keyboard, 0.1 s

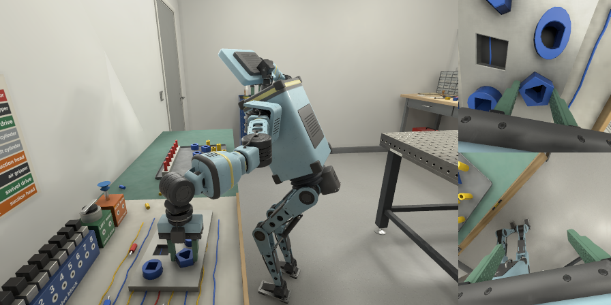R 178 197 1702, 0 100 0, 49 0 87, 110. L -142 493 555, 0 100 0, 100 0 -5, 51. Base. Camera 528, -1 33 94, 100 4 0

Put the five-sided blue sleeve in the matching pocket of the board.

L> z11
